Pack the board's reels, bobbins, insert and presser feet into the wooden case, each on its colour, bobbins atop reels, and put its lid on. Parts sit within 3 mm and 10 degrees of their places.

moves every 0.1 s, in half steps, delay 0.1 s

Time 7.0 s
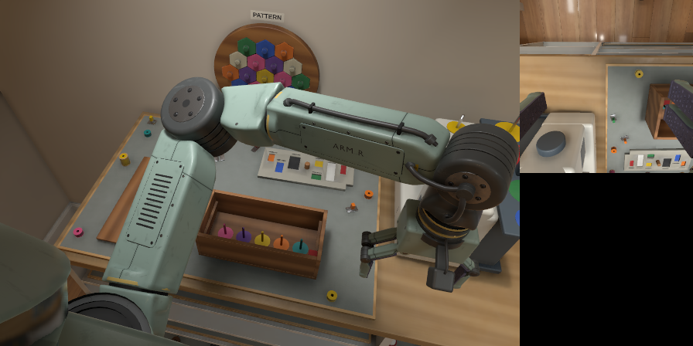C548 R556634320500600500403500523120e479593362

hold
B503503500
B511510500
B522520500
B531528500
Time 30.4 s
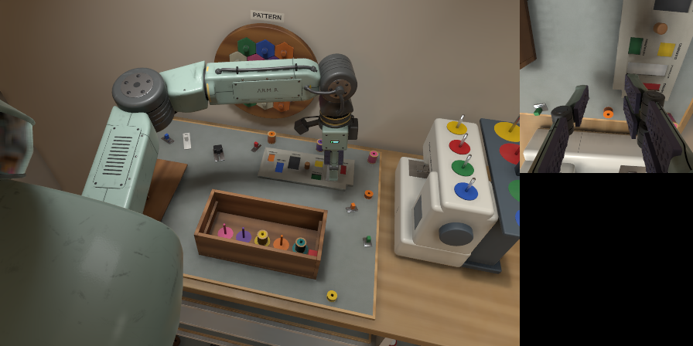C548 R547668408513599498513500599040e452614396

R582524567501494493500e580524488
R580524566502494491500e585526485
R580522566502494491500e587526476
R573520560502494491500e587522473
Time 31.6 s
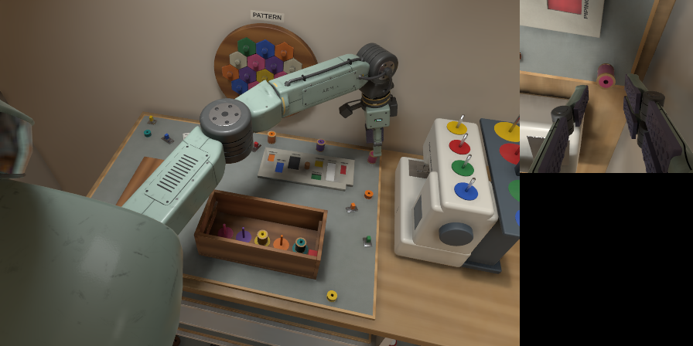C548 R576676432522598499506500600040e485622387

R500524500
R498546499
R498550499
R499538502500500500476
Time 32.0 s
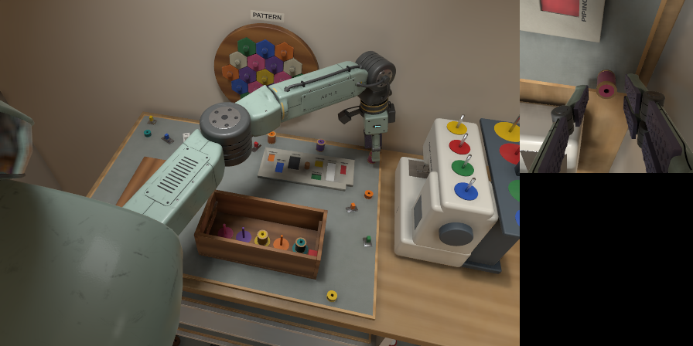C548 R576684432522598499506500600040e484626388

R500522500
R501512498
hold
hold
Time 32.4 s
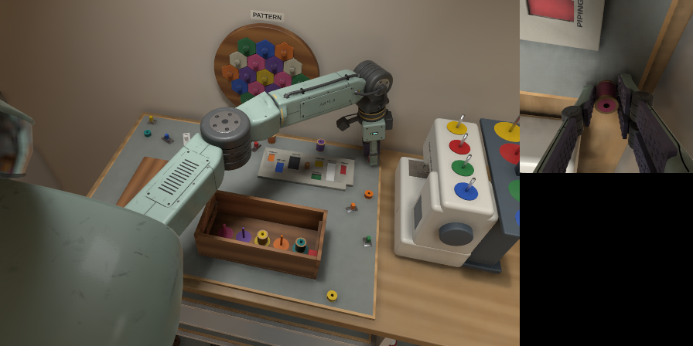C548 R576687432522598499506500600023e484628388

hold
R500486500
R498472499500502500491
R491452495500508500500
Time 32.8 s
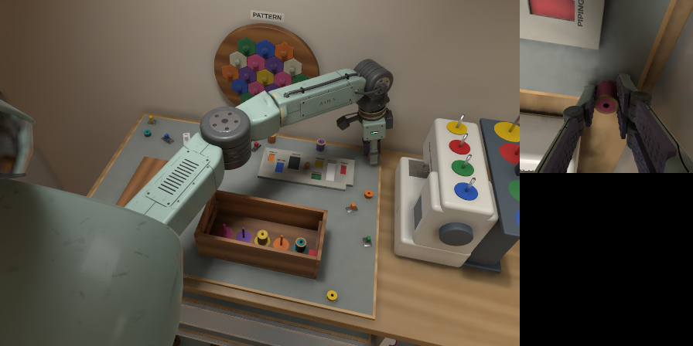C548 R575683432522598499507500600022e484627388

R479444488500516500500e471468513
R458446476500534500500e448468525
R438458465499550502500e427480528
R422470454499566502500e415488531
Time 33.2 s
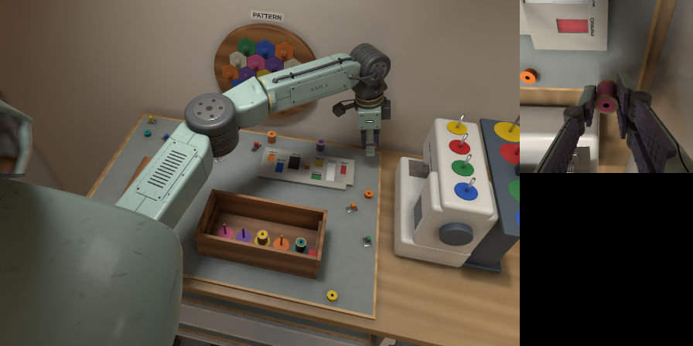C548 R567673427521598495529499596022e473621392

R414480447499572502500e413496527
R409484443499578502500e413500521
R406484444497578500500e421502518
R408484445497576503500e429504511
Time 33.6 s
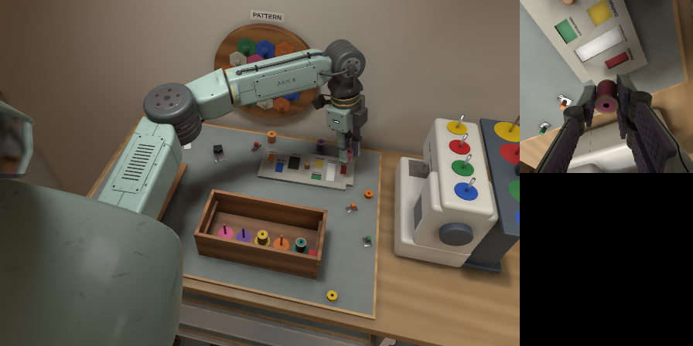C548 R549669416515598485574498567022e454620397

R408484445497578503500e432502507
R408484445499580502500e432500504
R408482445499578502500e439498502
R408482445499578502500e443500500
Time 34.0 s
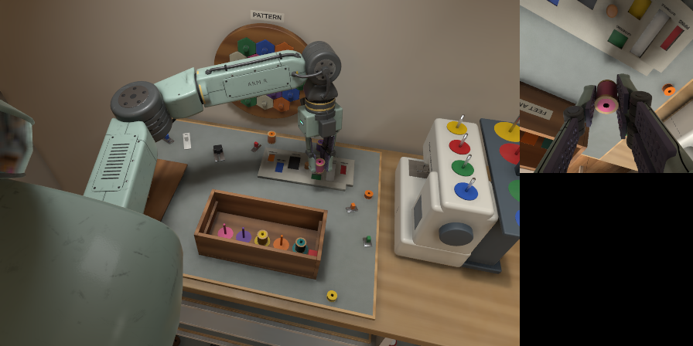C548 R530665404505598480598499518022e440620398

R408484445499578502500e437484495
R410486446499578502500e439458489
R407488447497578503500e436448483
R408490448497576503500e436456481
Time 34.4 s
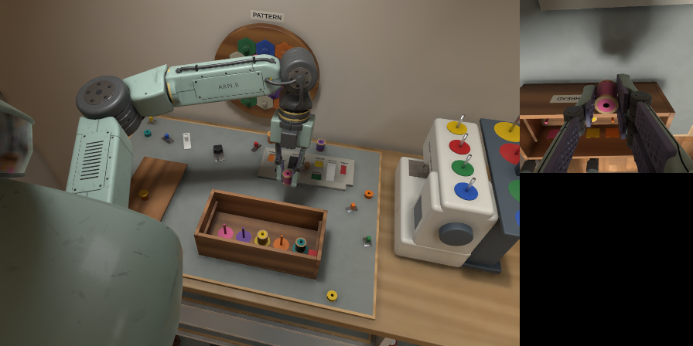C548 R511662392493598481592499462022e426613395

R407496447499578502500e435462478
R408502445499578502500e435478478
R410504446499578502500e432482475
R417506453499570502500e438478472
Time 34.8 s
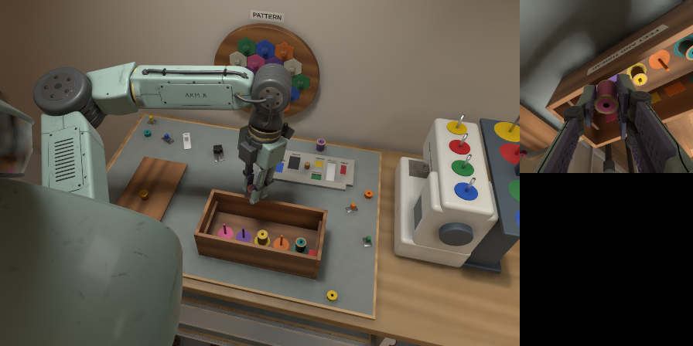C548 R492662381483598488558500419022e412608390

R431504461499558502500e448486475
R453504472499542502500e466500485
R474502484499524502500
R488502493499510502500
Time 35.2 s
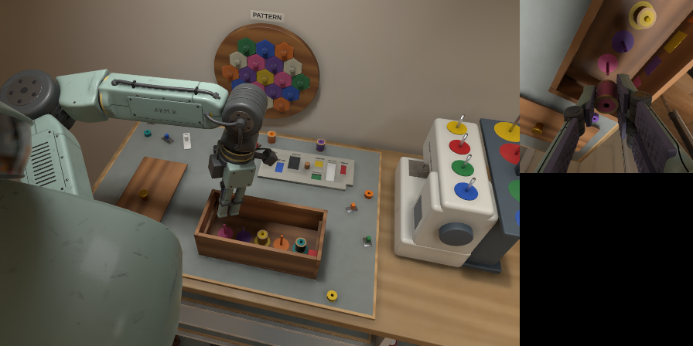C548 R481663374480598494530500404022e403606386

hold
hold
R502500501
R502502501
R500520500
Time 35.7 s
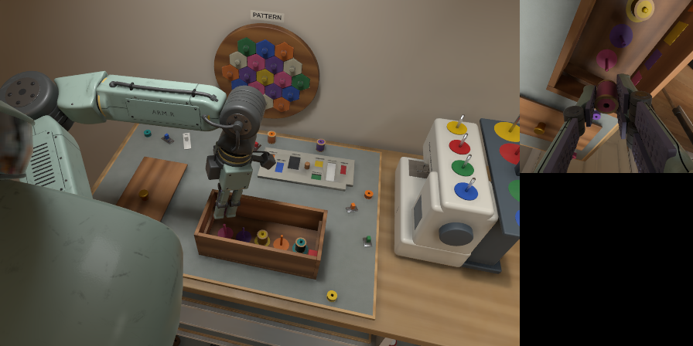C548 R481664374479598494529500404022e403607386

R498538499
R500550500
R501552498e502524507
R501542498e502514504
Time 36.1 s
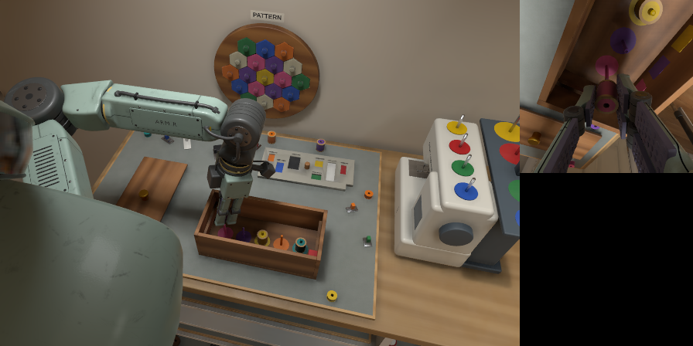C548 R480673374479598493529500404022e403612388

R500526500
R500516500
R499518502
hold
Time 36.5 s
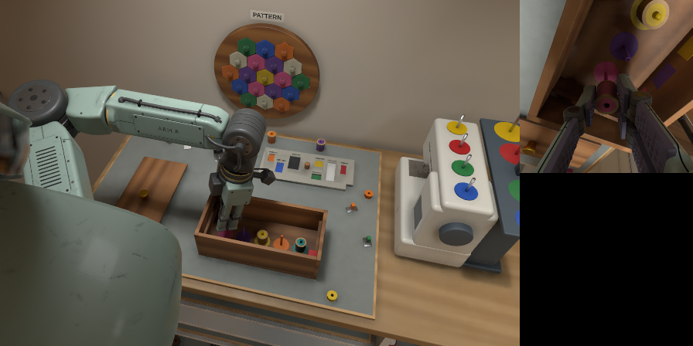C548 R481676374479598494529500404022e404612388

R497516500
hold
hold
R501512498
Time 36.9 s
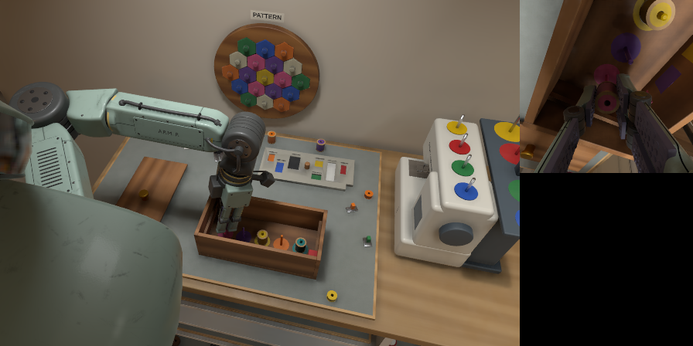C548 R480677374479598494529500404021e403613388

R501526498
R501538498
R501542498
R501530498
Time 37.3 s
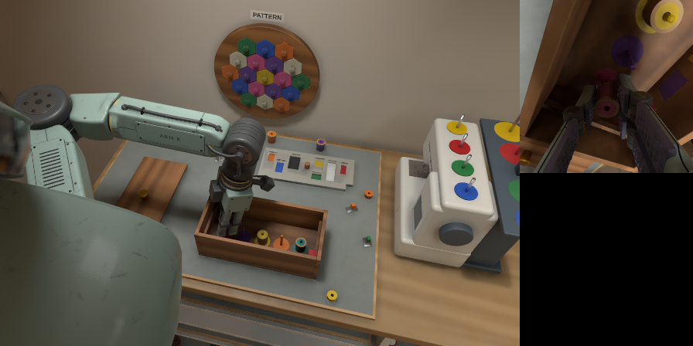C548 R480683374479598494529500404022e404617389

R500514500498500499510
R500504500500500500509
hold
hold
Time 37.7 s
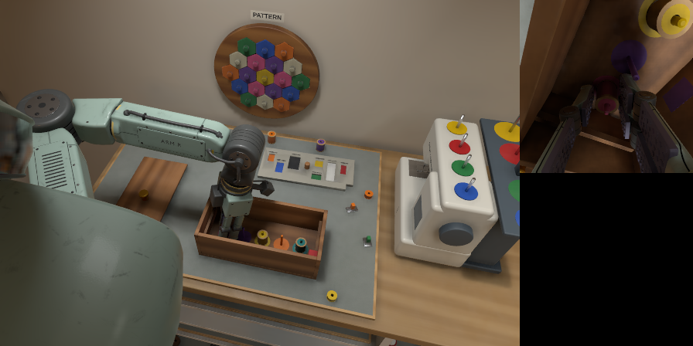C548 R480685374479598494529500404031e404618389

R500496500
R502486501e501486498
R502470501500498500507e498476496
R505442504500494500500e499468494
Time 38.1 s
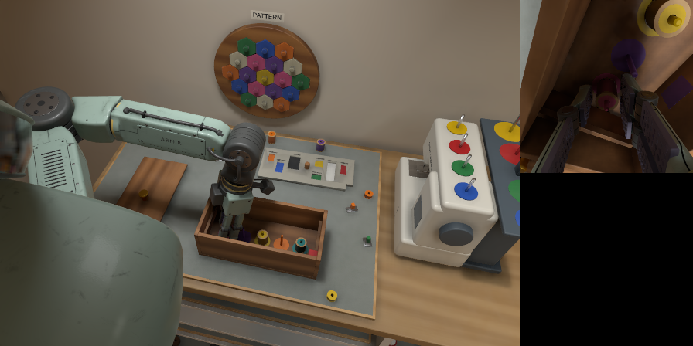C548 R481681374479598494529500404032e404615389

R506420508498488499500e502462491
R511410515500478500500e504458493
R518416520500468500500e509454492
R528436529500456500500e514460496
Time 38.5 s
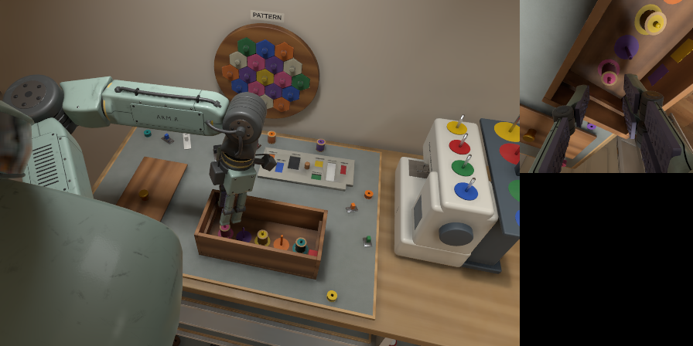C548 R484662377482598490547500412038e404606387

R535464536500442500500e518472500
R541490544501430498500e520484504
R547508549501422498500e522488505
R548516552501420498500e523492506
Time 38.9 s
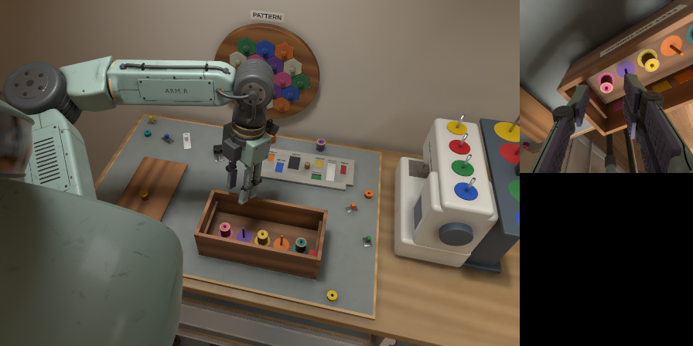C548 R491660386488598484580500440038e409602387

R548516552501420498500e522492505
R548516552504420498500e522492505
R549516551504420498500e522492505
R548516552504420498500e523494506
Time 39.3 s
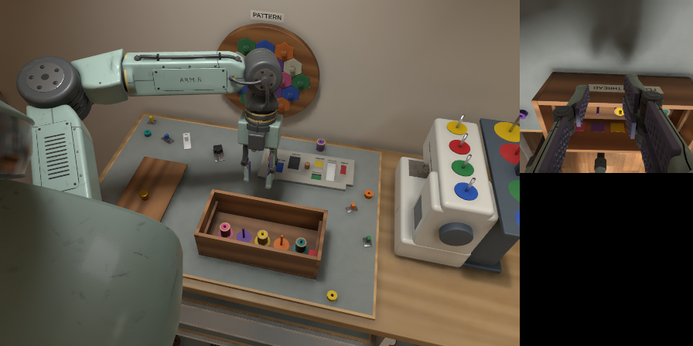C548 R503664398500598481600500502038e414600389

R549516553503418500500e523518513
R549516553503418500500e527520514
R549518553503418500500
R548516555504418501500
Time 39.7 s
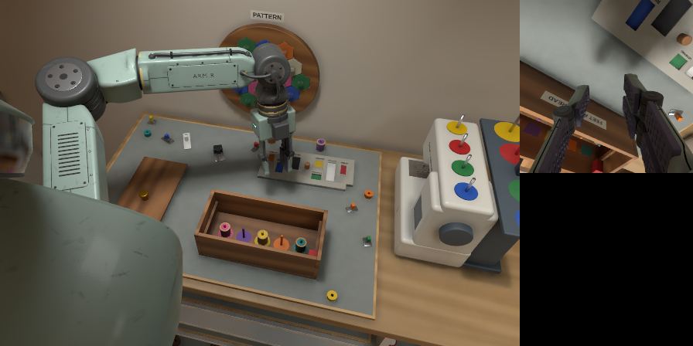C548 R512666408509599485586500552038e420603391

R549516553504418501500e537490505
R549516553503418500500e546484504
R548516552502420501500e544488503
R549514553502418501500e549500507
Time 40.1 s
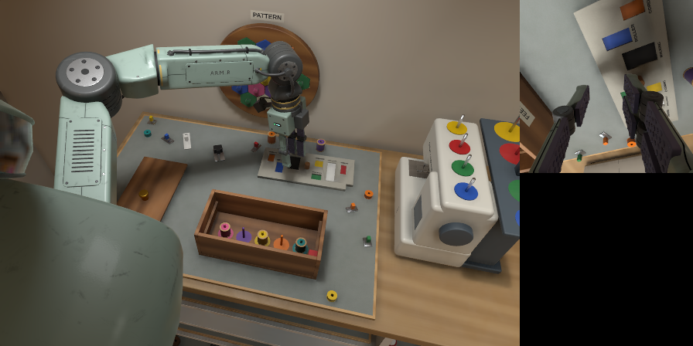C548 R522670419514599493542501591038e429601393

R549514553503418503500e551518511
R546516554502418501500e550516508
R545516552502420501500e559508504
R548516552502420501500e570502500
